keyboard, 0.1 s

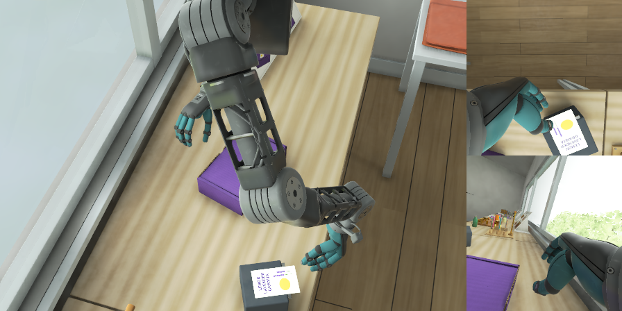R -140 1323 1109, -8 83 -55, -69 -44 -57, 50, tips 15 14 124, 21 79 126, 4 79 125, -13 80 122. L 162 1345 714, -78 55 -29, -54 -83 -13, 28, tips 15 -25 124, 21 -68 125, 4 -68 125, -13 -69 121. Base. Camera 1455, -2 78 62, 100 2 0

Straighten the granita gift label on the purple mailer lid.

R> x1 L> d2 f2 s5 e3 j3 x1
